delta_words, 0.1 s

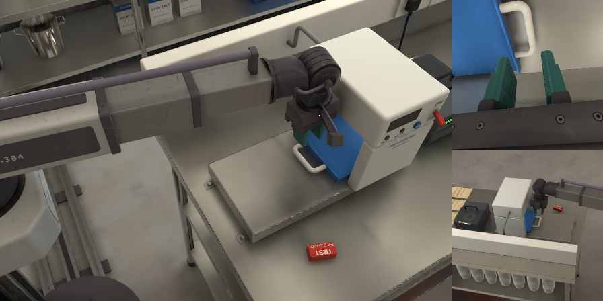R 178 677 602, 6 100 3, -88 6 -47, 32. Camera 838, 0 77 63, 100 0 0

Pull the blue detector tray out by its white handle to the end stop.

R down 28
